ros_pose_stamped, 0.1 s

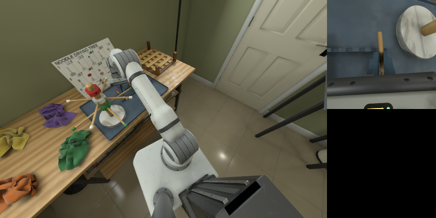R 610 131 47, -62 12 -78, -34 85 41, 9. Base. Camera -14 117 673, 48 -26 -84, -47 -88 0
pose: {position: {x: 0.6099, y: 0.1312, z: 0.0473}, orientation: {x: 0.233, y: -0.913, z: -0.145, w: 0.302}}
gripper: {position: 0.0089}
base: {forward: 0.0000, left: 0.0000, turn_left: 0.000}

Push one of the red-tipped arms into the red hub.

pose: {position: {x: 0.5966, y: 0.0837, z: 0.0671}, orientation: {x: 0.273, y: -0.905, z: -0.126, w: 0.302}}
gripper: {position: 0.0066}
base: {forward: 0.0001, left: 0.0000, turn_left: 0.000}
